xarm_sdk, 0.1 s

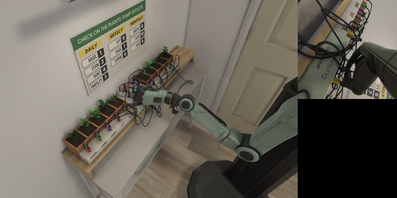R 355 -595 189, -1 -99 -11, 99 -3 12, 0, tips 21 42 128, 25 67 130, 8 54 76, -14 51 67. Base. Camera 733 48 884, -39 -57 -72, -83 56 0
arm.set_servo_cartesian([354.7, -594.5, 189.1, 131.1, 80.5, 40.0])
arm.set_gripper_position(0)
arm.move_thumb(20.9, 41.8, 127.9)
arm.move_index(25.4, 66.6, 129.8)
arm.move_middle(8.2, 54.0, 75.6)
arm.move_ring(-14.2, 51.4, 67.0)
base.move(0.0, 0.0, 0.0)

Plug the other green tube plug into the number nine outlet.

arm.set_servo_cartesian([354.7, -594.5, 189.2, 129.2, 79.8, 38.1])
arm.move_thumb(24.6, 60.4, 118.1)
arm.move_index(27.9, 50.2, 120.5)
arm.move_middle(8.3, 54.0, 75.5)
arm.move_ring(-14.2, 51.4, 66.9)
